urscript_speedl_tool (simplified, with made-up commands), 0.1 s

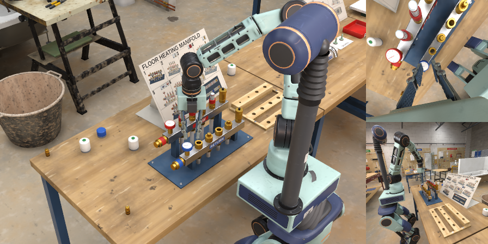R 30 1073 1295, 1 100 1, 100 -1 4, 29. Base. Camera 1253, 0 62 78, 100 0 0

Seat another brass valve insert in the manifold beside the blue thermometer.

speedl(in_tool([-0.171, -0.189, 0.036, 0.01, -0.02, -0.14]), a=5)
rq_move(202)
set_base([0.000, 0.000, 0.00])
